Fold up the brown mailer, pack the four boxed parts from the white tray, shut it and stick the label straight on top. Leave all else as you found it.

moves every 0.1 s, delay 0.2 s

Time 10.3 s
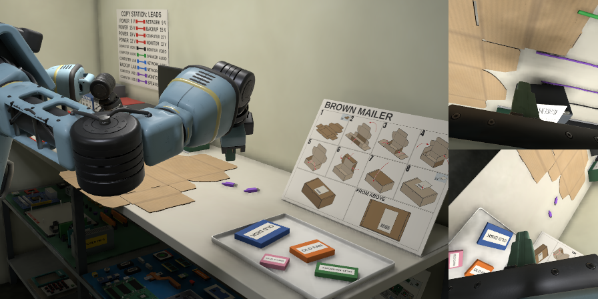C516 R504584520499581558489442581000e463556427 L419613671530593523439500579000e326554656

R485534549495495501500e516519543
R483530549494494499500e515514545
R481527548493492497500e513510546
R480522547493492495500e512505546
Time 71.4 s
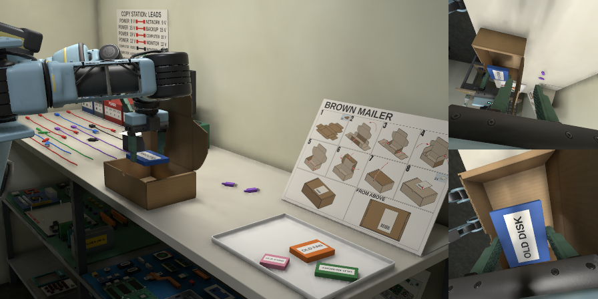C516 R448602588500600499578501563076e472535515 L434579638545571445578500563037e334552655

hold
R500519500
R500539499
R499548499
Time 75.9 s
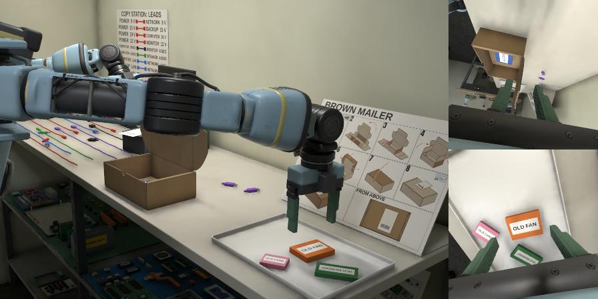C516 R548610495500600500586500552092e480542461 L434579638545571445578500563037e334552655

R500525501
R499512500
hold
R500500500
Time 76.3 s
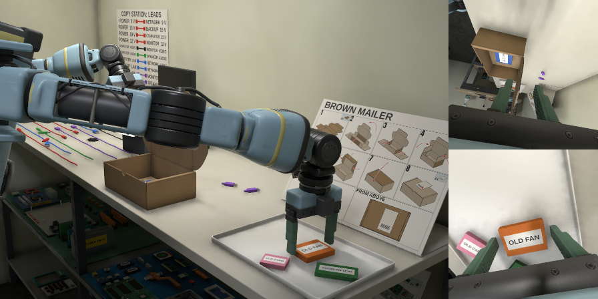C516 R547624496499600500585500553092e480548465 L434579638545571445578500563037e334552655

R501500500500500500494
hold
R500500500500500500494
hold
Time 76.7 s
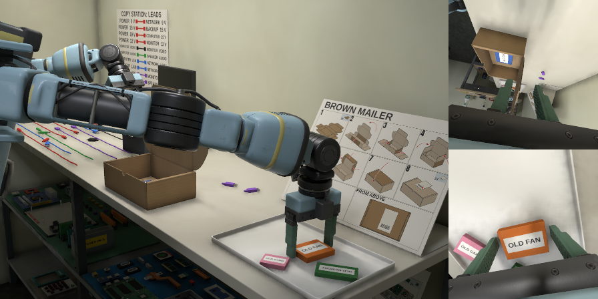C516 R547624496500600500585500553086e480548465 L434579638545571445578500563037e334552655

R500500500499500500494
hold
R500500500500500500494
hold
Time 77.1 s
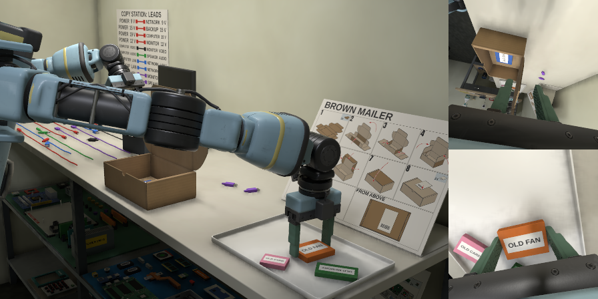C516 R547624496500600499585501553076e480548466 L434579638545571445578500563037e334552655

R500500500500500500494
hold
hold
R500479500
R499459500
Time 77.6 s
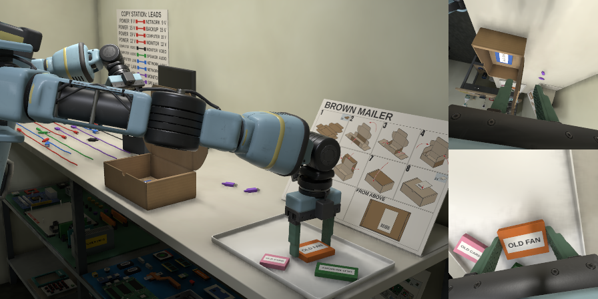C516 R547624496500600500585500553075e480548465 L434579638545571445578500563037e334552655

R498450501
R494455504
R482468514e498480485
R467482525500499501500
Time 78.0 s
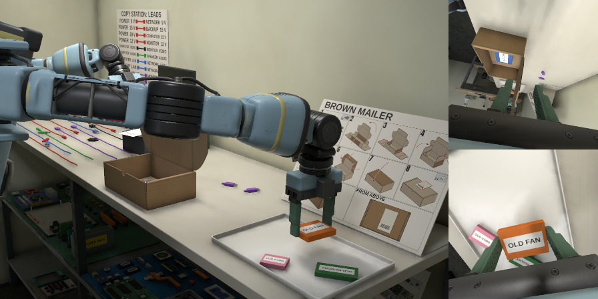C516 R547608497500600500585500553075e480539459 L434579638545571445578500563037e334552655

R456493532
R450497537500499500500
R447501539500498500500
R447501540
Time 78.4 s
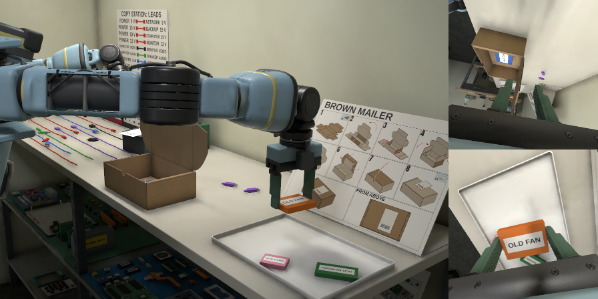C516 R529601510500600499584500554075e479535453 L434579638545571445578500563037e334552655

R447501541500499501500e502496511
R446500541500499501500e503495516
R447500540500498501500e504497521
R447502539e504499525
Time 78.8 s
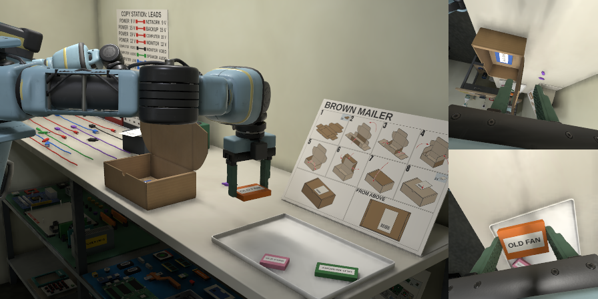C516 R510601526500600499583500555075e479534457 L434579638545571445578500563037e334552655

R448500539500499500500e504499530
R448500539500499500500e503498534
R449501541500498500500e501500540
R452500543501498500500e498499545
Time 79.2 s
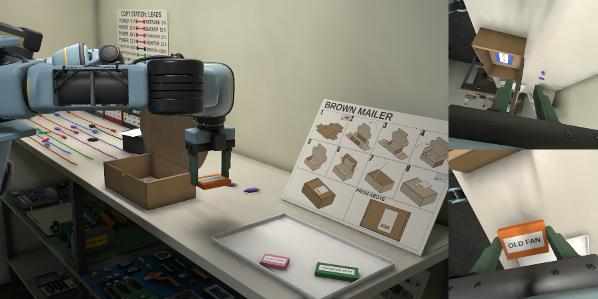C516 R484602545500600499582500557075e481533470 L434580638545571445578500563037e335553655

R454501545500498501500
R458502547500497501500
R459500550501497500500
R460500549501497500500
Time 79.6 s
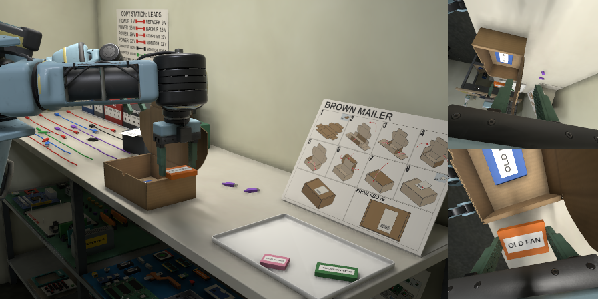C516 R465602565500600499580501560075e480534491 L434579638545571445578500563037e334552655

R460500549500497500500
R463500546500498500500e477500550
R476500529
R493500510501499500500
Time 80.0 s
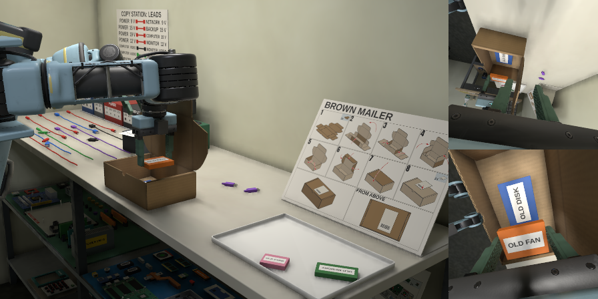C516 R450602584500600499578501563075e472535514 L434579638545571445578500563037e334552655

R501499500
hold
hold
hold
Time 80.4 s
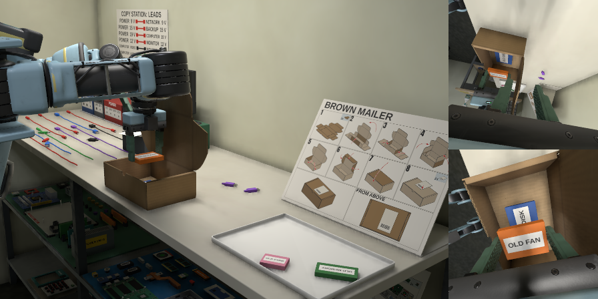C516 R446602589500600500577500563075e471535517 L434579638545571445578500563037e334552655

R500516500
R500533500
R500541501500501500500
R500538501
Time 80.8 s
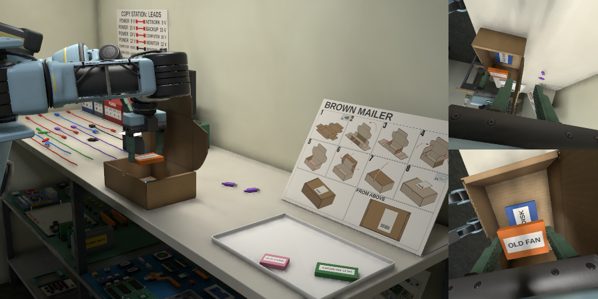C516 R446607589500600500577501563075e470539517 L434579638545571445578500563037e334552655

R500528501
R500516500500500500514
R500506500500500500513
hold
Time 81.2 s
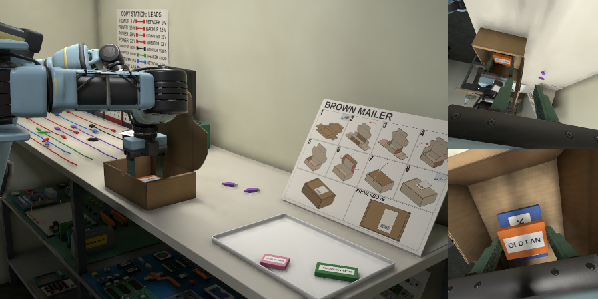C516 R446621590499600500578501563084e469545519 L434579638545571445578500563037e334552655

R500500500
hold
hold
R500478500
R501456500
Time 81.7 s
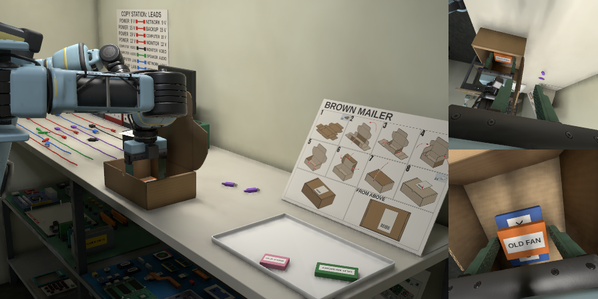C516 R446622589499600500578501563088e469546519 L434579638545571445578500563037e334552655

R503449498
R506457492500499500497
R521474478499497499500e512481477
R535491464498494498495
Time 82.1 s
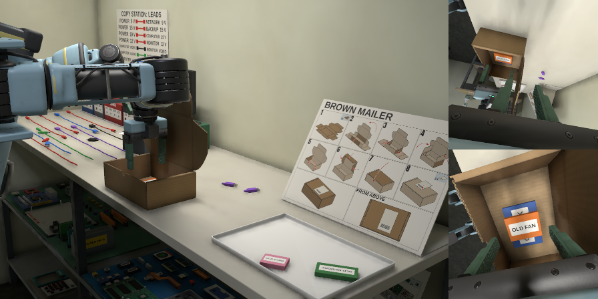C516 R448603588500600500578500563088e472536515 L434579638545571445578500563037e334552655

R544501455498493497500
R547504452498493497500
R547504453498493498500
R546504453498492498495
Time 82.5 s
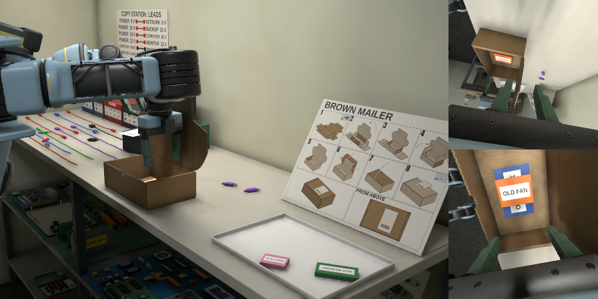C516 R465601570504600498571499570083e479533497 L434579638545571445578500563037e334552655

R546504452498493497500e507497452
R547504452498493497500e504496454
R546504452498493497500
R546504452498493497495
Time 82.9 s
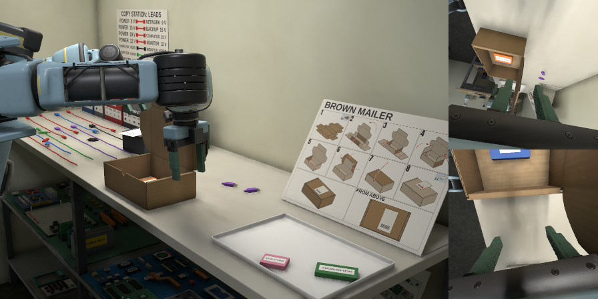C516 R484603549508600496563498578078e481532476 L434579638545571445578500563037e334552655

R546503453498493497500
R546504453498493497500
R546504453498493497500e493500466
R547504453498493497495e493500471
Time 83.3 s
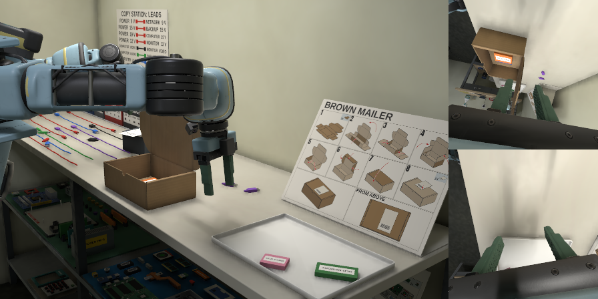C516 R506605525513599494553498585073e480534458 L434579638545571445578500563037e334552655

R547504453498493497500e492502472
R545505452498493497497e493504477
R546503453498493497500e493503480
R546504453498493497500e494503485
